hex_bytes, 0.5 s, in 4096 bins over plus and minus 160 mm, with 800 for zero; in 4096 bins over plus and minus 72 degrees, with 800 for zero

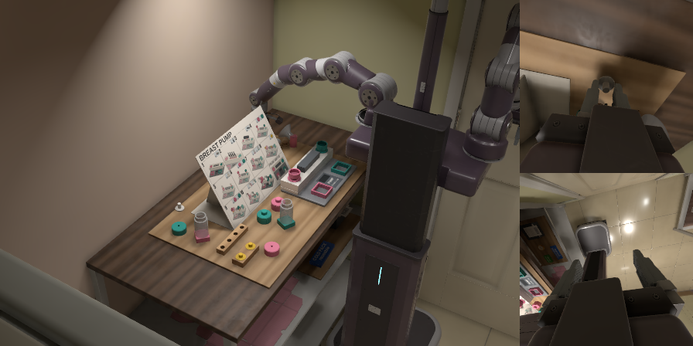R 846 1110 1769, 0 100 0, 84 0 -54, 94. L -5 1358 2107, 0 100 1, 48 0 88, 28. Base. Camera 2250, 0 58 81, 100 0 0

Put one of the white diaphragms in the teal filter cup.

8008008008008008000007FB8018067F5802800E5C800800800
